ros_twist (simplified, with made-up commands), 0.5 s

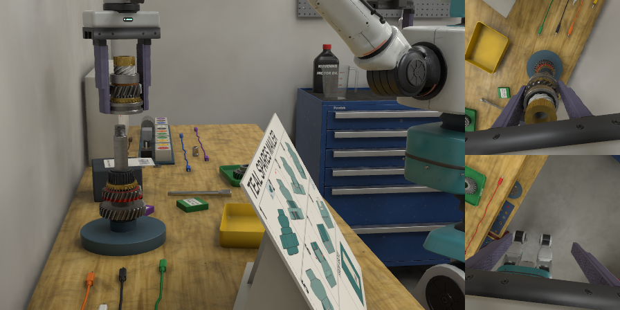R 368 -61 314, 0 0 -100, 0 -100 0, 128. L 245 731 258, 0 1 -100, -6 100 1, 65. Base. Camera -787 1157 426, 82 -52 -23, -54 -84 1

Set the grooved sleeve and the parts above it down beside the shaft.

right_twist: {linear: {x: 0.000, y: 0.000, z: 0.000}, angular: {x: 0.00, y: 0.00, z: 0.00}}
right_gripper: {position: 0.128}
left_twist: {linear: {x: 0.005, y: -0.050, z: -0.022}, angular: {x: 0.00, y: 0.00, z: -0.73}}
left_gripper: {position: 0.055}
cmd_vel: {linear: {x: 0.000, y: 0.000}, angular: {z: 0.000}}
